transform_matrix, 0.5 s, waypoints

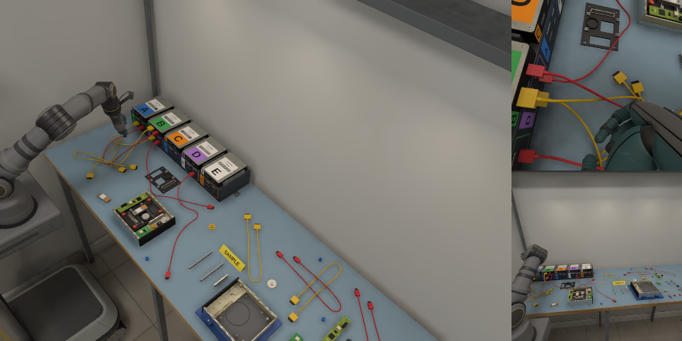R 560 120 101, 49 46 -74, -40 -64 -65, 9, tips 15 24 91, 15 55 92, 6 37 62. Base. Camera -26 -1078 1203, 54 45 -72, 71 -70 10
matrix: 0.778 -0.396 0.488 0.560 -0.614 -0.644 0.456 0.120 0.134 -0.654 -0.744 0.101; gripper: 0.009; thumb: 0.015 0.024 0.091; index: 0.015 0.055 0.092; middle: 0.006 0.037 0.062
base: 0.000 0.000 0.000

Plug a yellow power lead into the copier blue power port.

matrix: 0.768 -0.496 0.405 0.474 -0.474 -0.866 -0.161 0.046 0.430 -0.068 -0.900 0.096; thumb: 0.014 0.024 0.091
